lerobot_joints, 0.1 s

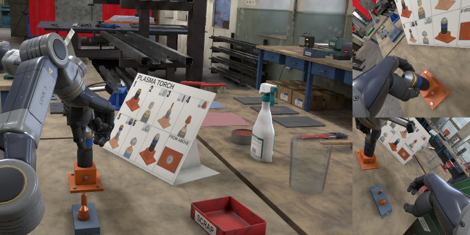R joints 60 69 -58 120 62 -94 29, 453 -217 219, 4 1 -100, 97 24 4, 31, tips 15 24 124, 24 70 125, 6 70 125, -10 40 66, -21 39 60. L joints 5 90 -92 70 57 -106 116, 568 58 135, 0 0 -100, -58 -81 -1, 42, tips 15 -18 124, 24 -74 126, 6 -75 126, -10 -42 56, -22 -41 51. Torso joints 615. Base. Camera 26 -1096 527, 58 78 -25, 81 -59 4
{"right_j1.pos": 60.1, "right_j2.pos": 69.1, "right_j3.pos": -57.6, "right_j4.pos": 119.6, "right_j5.pos": 62.3, "right_j6.pos": -94.2, "right_j7.pos": 29.0, "right_grip.pos": 32, "right_thumb_x.pos": 14.9, "right_thumb_y.pos": 24.3, "right_thumb_z.pos": 124.5, "right_index_x.pos": 23.6, "right_index_y.pos": 69.9, "right_index_z.pos": 125.2, "right_middle_x.pos": 6.4, "right_middle_y.pos": 69.9, "right_middle_z.pos": 125.2, "right_ring_x.pos": -9.7, "right_ring_y.pos": 40.1, "right_ring_z.pos": 66.2, "right_little_x.pos": -21.5, "right_little_y.pos": 39.0, "right_little_z.pos": 59.7, "left_j1.pos": 4.7, "left_j2.pos": 89.6, "left_j3.pos": -92.0, "left_j4.pos": 70.0, "left_j5.pos": 56.9, "left_j6.pos": -105.5, "left_j7.pos": 115.5, "left_grip.pos": 43, "left_thumb_x.pos": 15.1, "left_thumb_y.pos": -18.1, "left_thumb_z.pos": 124.5, "left_index_x.pos": 23.8, "left_index_y.pos": -74.5, "left_index_z.pos": 125.6, "left_middle_x.pos": 6.0, "left_middle_y.pos": -74.9, "left_middle_z.pos": 125.8, "left_ring_x.pos": -9.7, "left_ring_y.pos": -42.0, "left_ring_z.pos": 55.8, "left_little_x.pos": -22.0, "left_little_y.pos": -41.5, "left_little_z.pos": 50.6, "t1.pos": 614.6, "forward.pos": 0.0, "left.pos": 0.0, "turn_left.pos": 0.0}

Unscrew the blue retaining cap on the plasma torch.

{"right_j1.pos": 60.1, "right_j2.pos": 69.1, "right_j3.pos": -57.6, "right_j4.pos": 119.5, "right_j5.pos": 62.2, "right_j6.pos": -94.1, "right_j7.pos": 28.9, "right_grip.pos": 32, "right_thumb_x.pos": 15.0, "right_thumb_y.pos": 24.1, "right_thumb_z.pos": 124.5, "right_index_x.pos": 23.8, "right_index_y.pos": 70.3, "right_index_z.pos": 125.4, "right_middle_x.pos": 6.0, "right_middle_y.pos": 69.6, "right_middle_z.pos": 125.7, "right_ring_x.pos": -9.7, "right_ring_y.pos": 40.9, "right_ring_z.pos": 66.2, "right_little_x.pos": -20.5, "right_little_y.pos": 39.1, "right_little_z.pos": 59.7, "left_j1.pos": 4.8, "left_j2.pos": 89.6, "left_j3.pos": -92.0, "left_j4.pos": 69.9, "left_j5.pos": 56.9, "left_j6.pos": -105.6, "left_j7.pos": 115.4, "left_grip.pos": 56, "left_thumb_x.pos": 15.1, "left_thumb_y.pos": -12.0, "left_thumb_z.pos": 124.5, "left_index_x.pos": 23.8, "left_index_y.pos": -82.0, "left_index_z.pos": 125.6, "left_middle_x.pos": 6.0, "left_middle_y.pos": -81.0, "left_middle_z.pos": 125.9, "left_ring_x.pos": -9.7, "left_ring_y.pos": -41.0, "left_ring_z.pos": 59.8, "left_little_x.pos": -22.0, "left_little_y.pos": -41.0, "left_little_z.pos": 53.6, "t1.pos": 614.6, "forward.pos": 0.1, "left.pos": -0.2, "turn_left.pos": 0.0}
